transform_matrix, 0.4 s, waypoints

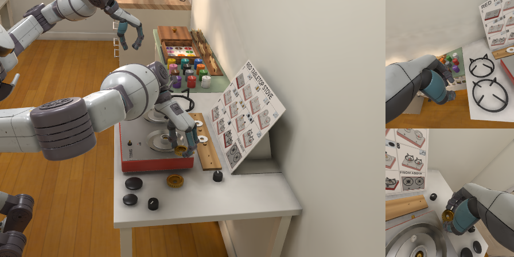R 780 -186 114, 3 -2 -100, 61 -80 3, 38, tips 22 29 153, 34 87 154, 9 87 154. L 643 415 243, 1 0 -100, -94 -33 -1, 24, tips 21 -36 153, 33 -80 154, 9 -80 155. Base. Camera 576 -1195 843, 19 82 -53, 98 -18 8
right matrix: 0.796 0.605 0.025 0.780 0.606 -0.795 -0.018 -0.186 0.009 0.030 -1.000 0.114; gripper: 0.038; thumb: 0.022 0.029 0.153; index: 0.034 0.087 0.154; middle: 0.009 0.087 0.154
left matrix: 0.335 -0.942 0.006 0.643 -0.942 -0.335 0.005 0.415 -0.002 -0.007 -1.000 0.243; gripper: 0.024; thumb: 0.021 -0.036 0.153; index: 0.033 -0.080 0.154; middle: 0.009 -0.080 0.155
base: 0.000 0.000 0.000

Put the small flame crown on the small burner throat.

right matrix: 0.853 0.522 0.018 0.749 0.522 -0.853 -0.016 -0.103 0.007 0.023 -1.000 0.132; gripper: 0.023; thumb: 0.023 0.043 0.150; index: 0.033 0.079 0.153; middle: 0.009 0.081 0.152
left matrix: 0.335 -0.942 0.006 0.643 -0.942 -0.335 0.004 0.415 -0.002 -0.007 -1.000 0.242; index: 0.034 -0.080 0.155
base: 0.000 -0.001 0.001
